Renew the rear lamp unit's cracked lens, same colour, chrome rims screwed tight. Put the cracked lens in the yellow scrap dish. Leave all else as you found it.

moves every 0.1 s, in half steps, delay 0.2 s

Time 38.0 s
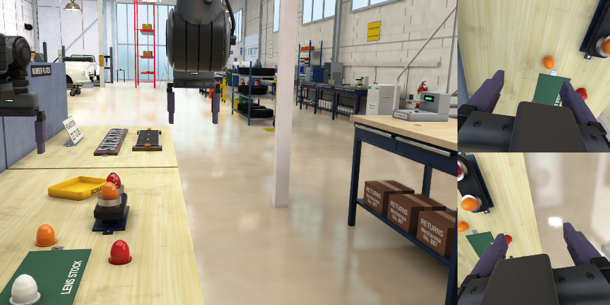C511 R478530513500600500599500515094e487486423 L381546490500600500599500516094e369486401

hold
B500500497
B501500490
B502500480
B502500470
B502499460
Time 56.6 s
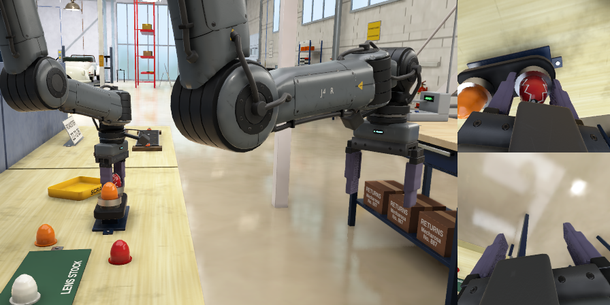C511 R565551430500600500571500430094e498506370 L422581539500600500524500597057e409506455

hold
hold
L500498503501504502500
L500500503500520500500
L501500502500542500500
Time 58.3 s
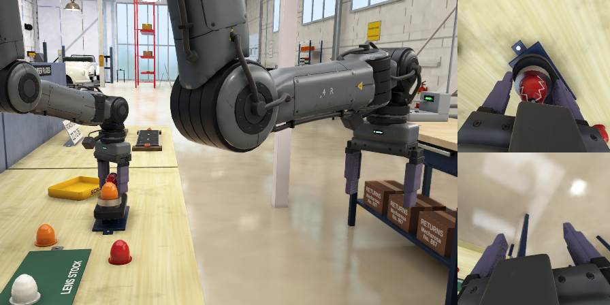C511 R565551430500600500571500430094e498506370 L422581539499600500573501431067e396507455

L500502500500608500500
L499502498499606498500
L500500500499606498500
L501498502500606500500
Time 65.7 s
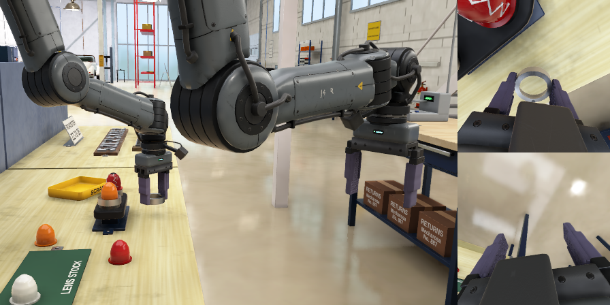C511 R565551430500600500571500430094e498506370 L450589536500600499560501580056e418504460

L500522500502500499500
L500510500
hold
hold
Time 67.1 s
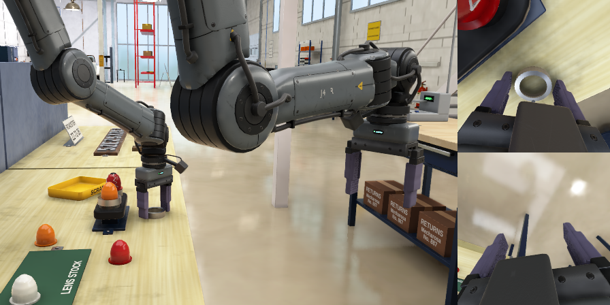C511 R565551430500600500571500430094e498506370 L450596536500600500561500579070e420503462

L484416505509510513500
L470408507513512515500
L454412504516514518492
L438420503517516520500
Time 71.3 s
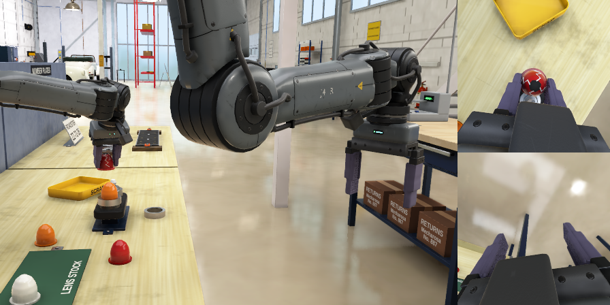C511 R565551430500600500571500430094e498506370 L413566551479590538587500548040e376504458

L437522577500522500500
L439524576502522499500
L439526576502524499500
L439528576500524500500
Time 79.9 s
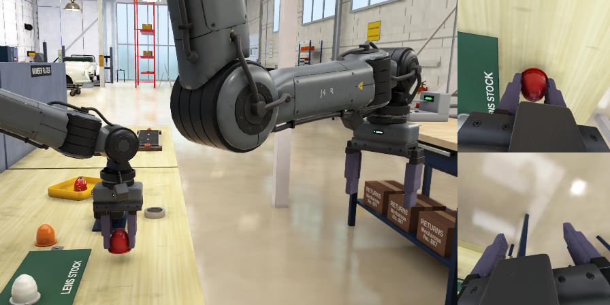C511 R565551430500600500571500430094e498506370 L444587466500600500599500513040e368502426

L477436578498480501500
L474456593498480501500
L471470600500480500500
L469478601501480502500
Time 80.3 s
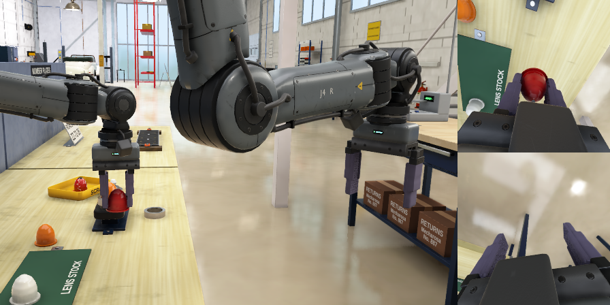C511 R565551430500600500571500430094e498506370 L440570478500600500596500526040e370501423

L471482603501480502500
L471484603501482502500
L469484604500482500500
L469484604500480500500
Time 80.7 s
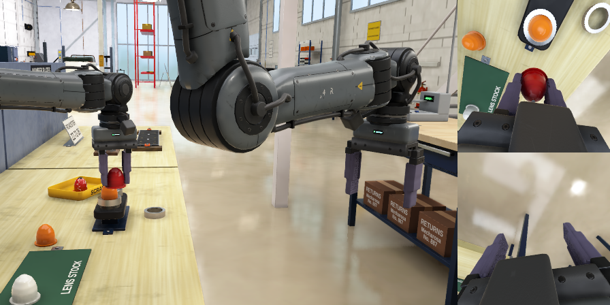C511 R565551430500600500571500430094e498506370 L434564500500600500591500541040e383505425

L471486603501480502500
L469494601501480502500
L473514589501480502500
L480532571503482500500
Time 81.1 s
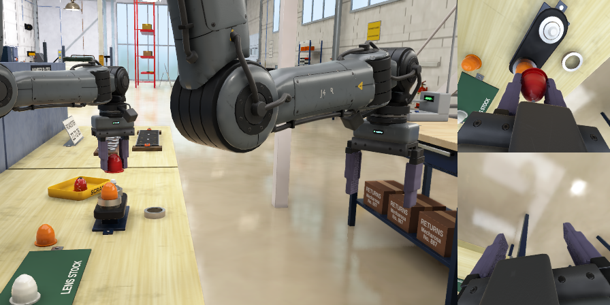C511 R565551430500600500571500430094e498506370 L427561523500600499584500554040e393508440

L486538542502488499500
L495534516500494500500
L500520503
L500506500
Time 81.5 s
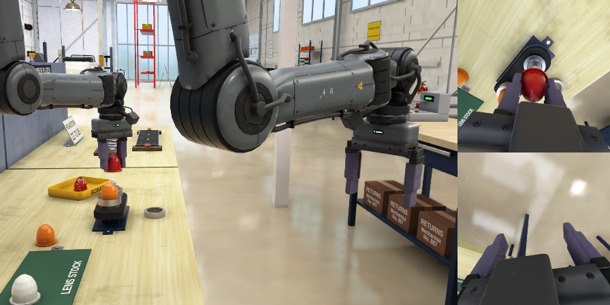C511 R565551430500600500571500430094e498506370 L422566539500600500577500564040e399508452

hold
hold
L500516500
L500530500
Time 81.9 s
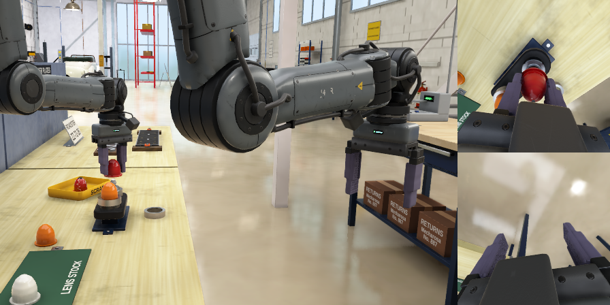C511 R565551430500600500571500430094e498506370 L422569539500600500576500565040e399508453

L502536499
L502534499
L500526500
L500518500500500500522
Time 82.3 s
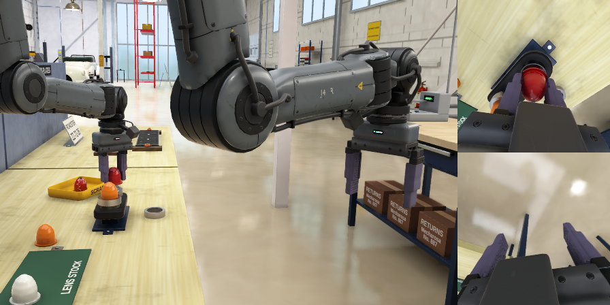C511 R565551430500600500571500430094e498506370 L422575539500600500576500565040e400508453

L500510500
hold
hold
hold
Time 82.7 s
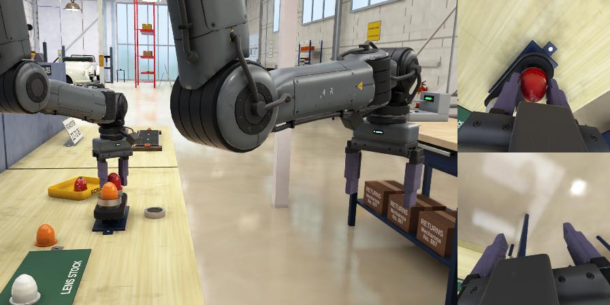C511 R565551430500600500571500430094e498506370 L422579539500600500576500565054e401508453

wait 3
L500482500
L500462500
L500438500
L506422498500498500516
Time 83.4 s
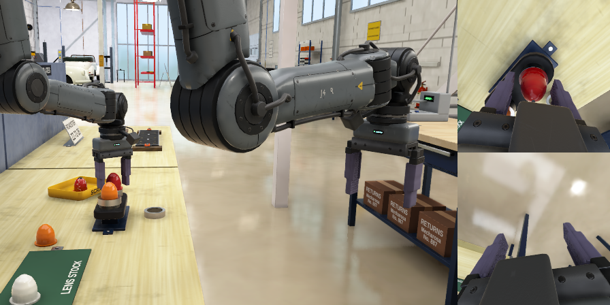C511 R565551430500600500571500430094e498506370 L422577539500600500576500565062e401508453

L528438497500490500500
L551468495500484500500
L577502491500482500500
L592530490500480500500
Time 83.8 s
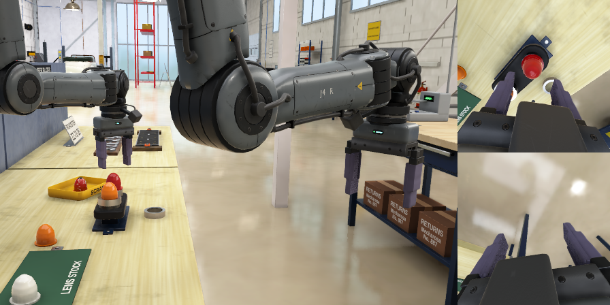C511 R565551430500600500571500430094e498506370 L425563539500600500574500568062e398508453

L589558490500478500500
L573574492500478500500
L550586494500480500500
L529586496502482499500e539492509
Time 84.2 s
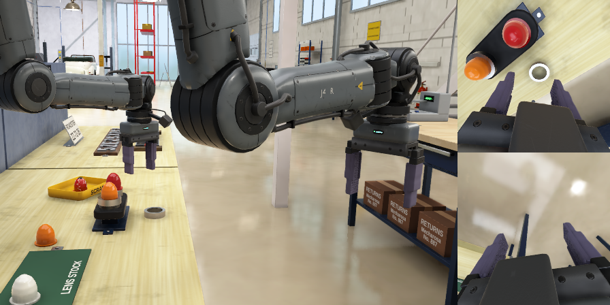C511 R565551430500600500571500430094e498506370 L443569537500600500563500578062e404507457

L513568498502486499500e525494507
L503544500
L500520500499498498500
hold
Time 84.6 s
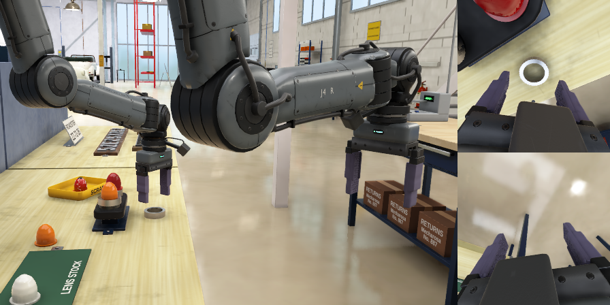C511 R565551430500600500571500430094e498506370 L451586536499600500551500586078e412505459

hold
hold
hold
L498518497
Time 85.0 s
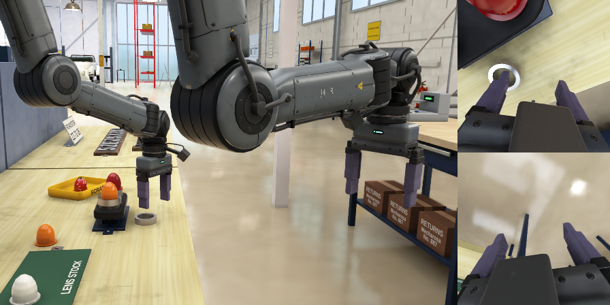C511 R565551430500600500571500430094e498506370 L451589536500600500550500586078e413505460

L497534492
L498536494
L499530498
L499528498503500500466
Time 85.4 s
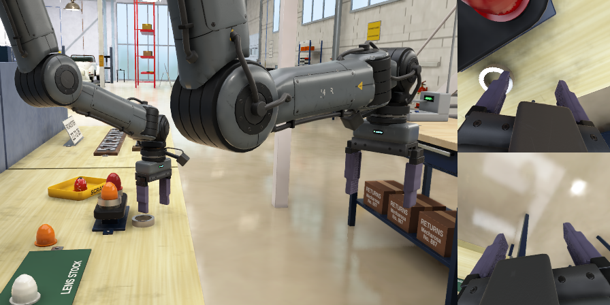C511 R565551430500600500571500430094e498506370 L450593535500600499551500586078e414505460

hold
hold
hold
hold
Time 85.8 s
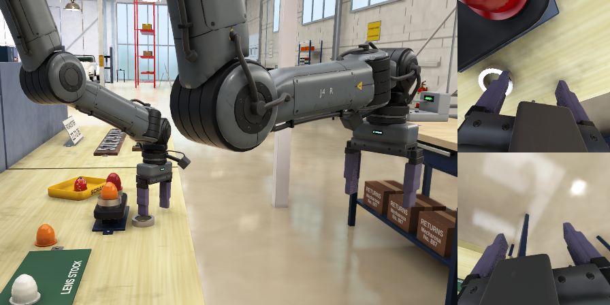C511 R565551431500600500571500430094e498506370 L450594535498600496550505586073e415504463

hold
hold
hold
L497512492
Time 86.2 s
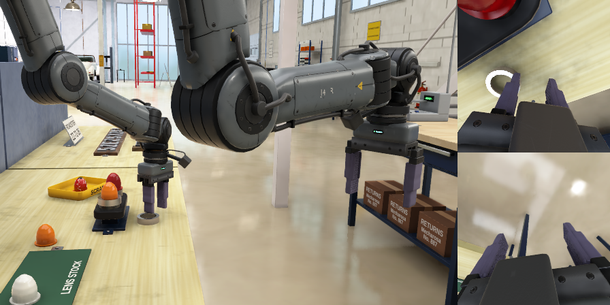C511 R565551431500600500571500430094e498506370 L451593537499600498550502586044e415504463

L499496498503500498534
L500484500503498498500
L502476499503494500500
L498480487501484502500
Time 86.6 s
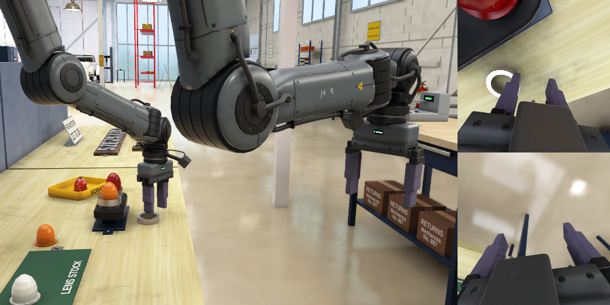C511 R565551430500600500571500430094e498506370 L451593537500600499551501586045e415504462

L494488475500476500500
L491494464500470500500
L490498463502468499500
L491500464500468500500
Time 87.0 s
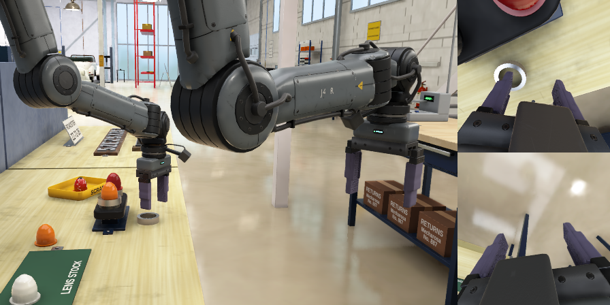C511 R565550430500600500571500430094e498506370 L450589534500600500540501591075e414505458

L492502471500470500500
L496502481500474500500
L498502487500480500500
L498500494500490500500
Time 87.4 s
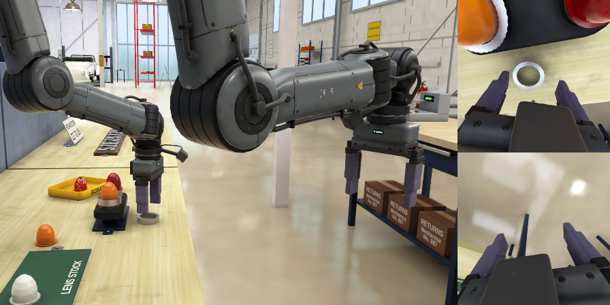C511 R565551430500600500571500430094e498506370 L449589526500600500517500599078e413506450

L499500498
hold
hold
L503518500
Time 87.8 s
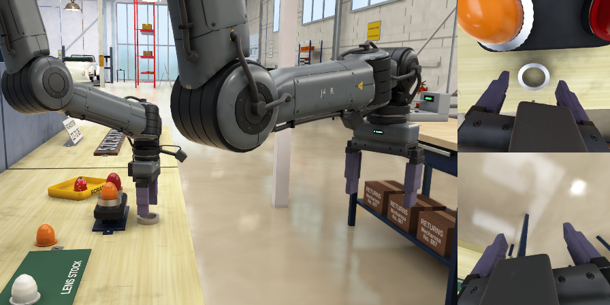C511 R565551430500600500571500430094e498506370 L448589524500600500508500600078e414506448

L503534500
L500536500
L500530500
L500518500
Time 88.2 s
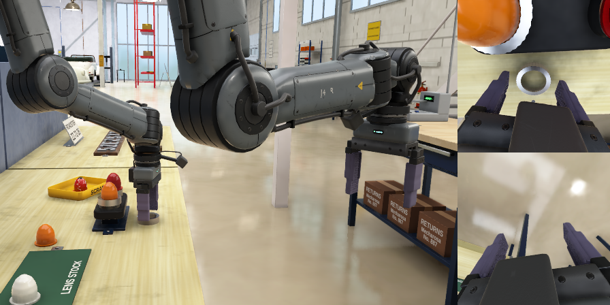C511 R565551430500600500571500430094e498506370 L448594524500600500508500600078e415506449

hold
hold
L500500500500500500466
hold
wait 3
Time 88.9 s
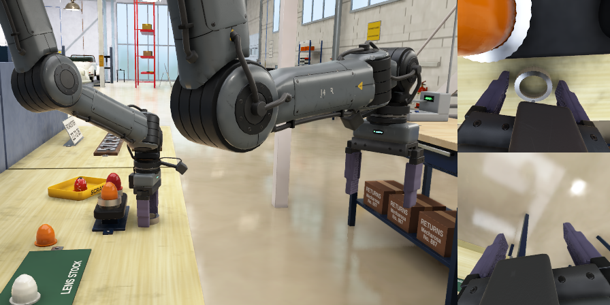C511 R565551430500600500571500430094e498506370 L448597524500600500508500600078e417505450

hold
hold
hold
hold
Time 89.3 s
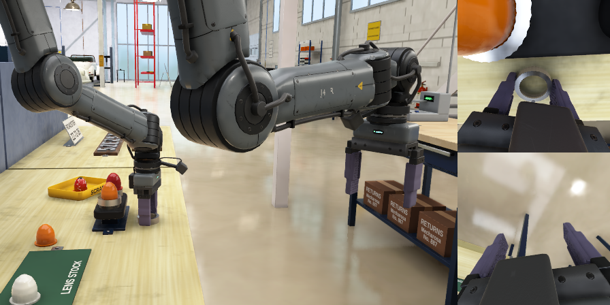C511 R565551430500600500571500430094e498506370 L448597524500600500508500600057e417505450

hold
L500484500
L498462501e479506491
L495436504500504500500
L489414505500506500500
L481404511498508501500
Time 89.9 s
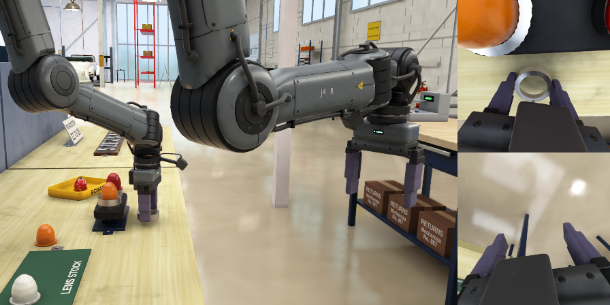C511 R565551430500600500571500430094e498506370 L448593524500600500508500600057e415506449

L468404518498512501500
L451414528500512500500
L435426537500512500500
L426446544498512501500
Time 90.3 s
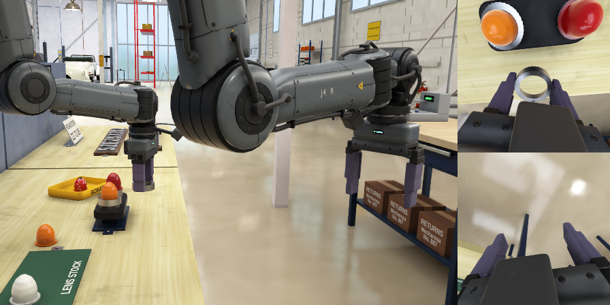C511 R565551430500600500571500430094e498506370 L444573527500600500515500599057e403508450

L422468546498512501500
L435502537500510500500
L456534524500508500500
L479566512
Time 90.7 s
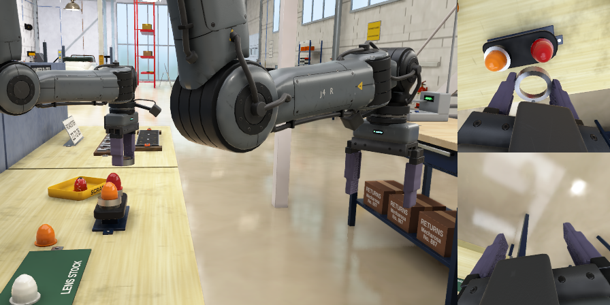C511 R565551430500600500571500430094e498506370 L428560536500600500524500597057e395507454

L494580505
L500570500
L500550500
L500532500
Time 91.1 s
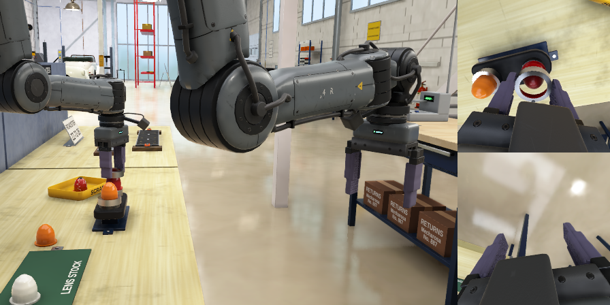C511 R565551430500600500571500430094e498506370 L422573539500600499527501596057e402507454

L500522500
L502512499
hold
hold
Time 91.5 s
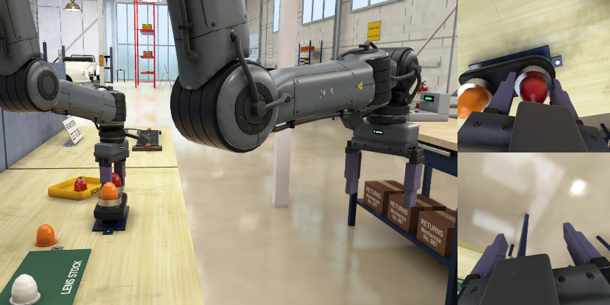C511 R565551430500600500571500430094e498506370 L422581539500600500527500596057e406507454

L500504500500534500500
L500504500500568500500
L501504502500590500500
L501504502500602500500
